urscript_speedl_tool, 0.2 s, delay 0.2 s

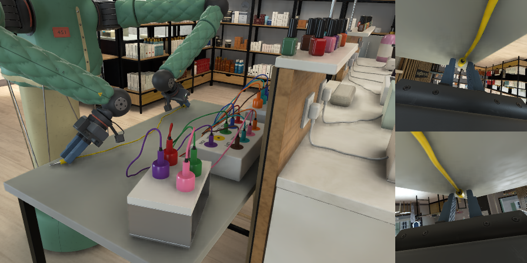R -353 407 746, -58 64 -50, 66 0 -76, 24. L -42 407 1288, 40 64 65, -85 -1 52, 24. Camera 425, 2 39 92, 100 -4 0

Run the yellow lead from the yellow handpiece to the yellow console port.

speedl(in_tool([0.000, 0.000, 0.000, 0.00, 0.00, 0.00]), a=5) # right
rq_move(200) # right
speedl(in_tool([0.002, 0.002, 0.000, 0.00, 0.00, 0.00]), a=5) # left
rq_move(200) # left
